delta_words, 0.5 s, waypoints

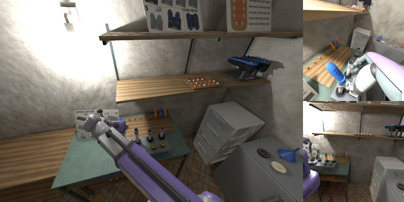R -212 567 445, -16 91 38, 97 7 24, 36, tips 15 22 122, 23 73 123, 6 73 123, -8 31 78, -18 32 70. Base. Camera 922, 0 60 80, 100 0 0

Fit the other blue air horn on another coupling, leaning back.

R right 2 up 1 open 1t500500500i500499500m500500500r500500500l500500500 B531423500
